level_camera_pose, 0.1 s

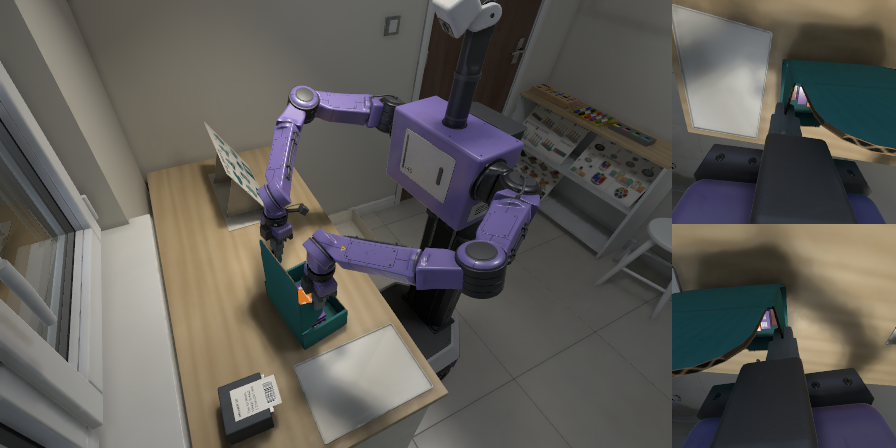R -162 814 740, -5 100 -5, -67 0 74, 2. L -31 814 554, -6 100 -3, -47 0 88, 2. Base. Camera 1746, 1 69 73, 100 -2 0
R459703435495600495433500574002 L492704388494600497453500588002 B500500500

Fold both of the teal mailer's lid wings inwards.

R461704433492600495447500585000 L491704391493600495437500578001
